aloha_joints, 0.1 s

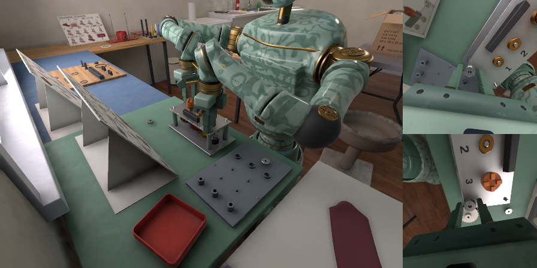R joints 118 37 -94 121 -114 107 125, 445 -125 105, 1 0 -100, 97 25 1, 33. L joints 97 24 -69 106 139 -139 -108, 492 80 106, 1 0 -100, -87 -50 0, 33. Torso joints 184. Base. Camera 791 510 461, -43 -68 -59, -84 54 -1
[1.693, 0.422, -1.209, 1.851, 2.426, -2.418, -1.878, 0.30, 2.066, 0.652, -1.634, 2.107, -1.992, 1.866, 2.174, 0.30, 0.184, 0.000, 0.000, 0.000]

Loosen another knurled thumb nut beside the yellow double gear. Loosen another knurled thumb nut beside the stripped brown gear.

[1.738, 0.435, -1.264, 1.848, 2.399, -2.334, -1.736, 0.18, 2.053, 0.651, -1.622, 2.109, -2.004, 1.878, 2.278, 0.18, 0.185, 0.000, 0.000, 0.000]
